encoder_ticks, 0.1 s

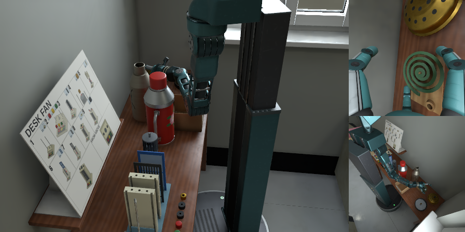R joints 85 11 83 77 -37 102, 249 -520 70, 46 -54 -71, -47 53 -71, 140, tips 0 -78 152, 68 39 152, -67 39 153. Torso joints 659. Base. Camera 353 1135 1094, -11 -79 -60, -99 16 -3
3019,2169,2987,2929,1624,3203,140,0,-78,152,68,39,152,-67,39,153,659,0,0,2048

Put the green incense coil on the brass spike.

3019,2169,2986,2929,1624,3203,124,0,-69,153,62,36,152,-62,36,153,659,0,0,2048
